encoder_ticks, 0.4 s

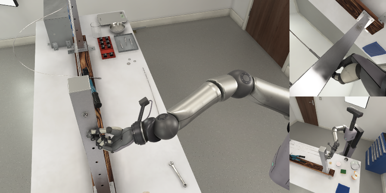R joints 114 -14 81 60 51 38 76, 596 316 1284, 77 51 37, 27 26 -93, 0, tips 11 31 104, 13 49 105, 5 37 54, -8 35 48. Torso joints 825. Camera 237 637 1890, 36 -61 -71, -86 -51 -1
3343,1884,2967,2727,2629,2482,2908,0,11,31,104,13,49,105,5,37,54,-8,35,48,825

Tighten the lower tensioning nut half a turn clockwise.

3173,1876,2984,2733,1935,2519,3399,0,13,41,101,15,38,102,5,38,53,-8,36,47,825
